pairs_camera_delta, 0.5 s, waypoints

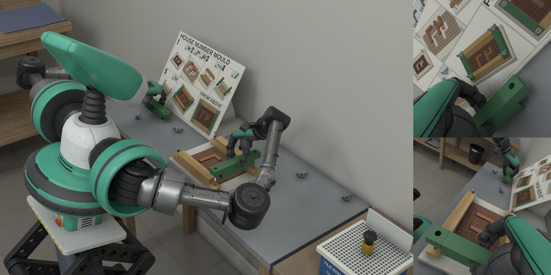R 94 73 1699, -20 89 40, -57 -44 69, 22, tips 16 27 125, 24 64 126, 6 64 125, -10 43 56, -22 42 51. L -202 -128 2129, 0 61 79, -81 47 -36, 23, tips 15 -27 124, 23 -65 125, 7 -65 125, -10 -43 56, -22 -42 51. Base. Camera 1089, 0 -84 -55

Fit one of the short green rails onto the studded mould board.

R: position x=-2 y=+11 z=+9 rotation rx=+0.0 ry=-1.1 rz=+0.3 grip=-14 thumb thumb_x=+3 thumb_y=+24 thumb_z=-7 index index_x=-2 index_y=-13 index_z=-4 middle middle_x=-1 middle_y=-10 middle_z=-4 ring ring_x=+0 ring_y=+0 ring_z=+0 little little_x=+1 little_y=-1 little_z=+1 | L: position x=+0 y=-1 z=+0 grip=-15 thumb thumb_x=+2 thumb_y=-21 thumb_z=-7 index index_x=-2 index_y=+12 index_z=-3 middle middle_x=-1 middle_y=+10 middle_z=-4 ring ring_x=+0 ring_y=+1 ring_z=+0 little little_x=+0 little_y=+0 little_z=+0 | base forward=+0 left=+0 turn_left=+0.0
